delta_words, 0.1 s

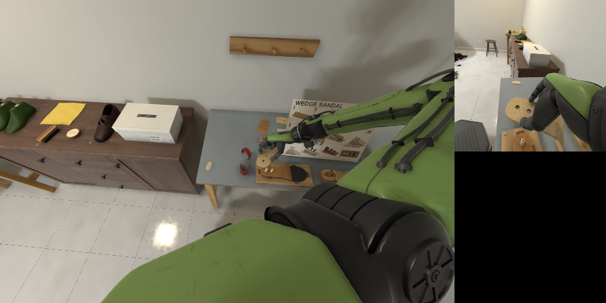R 173 567 337, -25 92 -30, -82 -4 57, 25, tips 16 20 124, 15 74 125, 6 45 63, -10 42 56. Base. Head -22 58. Camera 740, 0 85 53, 100 0 0

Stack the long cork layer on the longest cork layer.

R right 8 down 11 away 11 tipaway 2 cw 10 tipleft 1 close 15t500510498i501490499m500500500r500500500 B500500500
